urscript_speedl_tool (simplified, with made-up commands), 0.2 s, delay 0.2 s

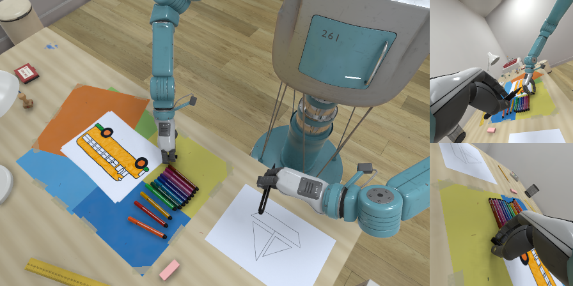R -157 859 514, 0 100 0, -6 0 -100, 17, tips 15 31 124, 21 62 126, 4 63 125. L 110 628 299, -39 84 37, 86 48 -19, 6, tips 15 -36 124, 21 -57 125, 4 -57 125. Camera 875, -2 84 54, 100 2 0

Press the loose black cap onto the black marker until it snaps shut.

right: speedl(in_tool([0.000, 0.000, 0.000, 0.00, 0.00, 0.00]), a=5)
right: rq_move(255)
right: set_thumb([0.001, 0.015, 0.000])
right: set_index([0.000, -0.019, 0.001])
right: set_middle([0.000, -0.019, 0.000])
left: speedl(in_tool([0.000, 0.000, 0.000, 0.00, 0.00, 0.00]), a=5)
left: rq_move(255)
left: set_thumb([0.000, 0.000, 0.000])
left: set_index([0.000, 0.000, 0.000])
left: set_middle([0.000, 0.000, 0.000])
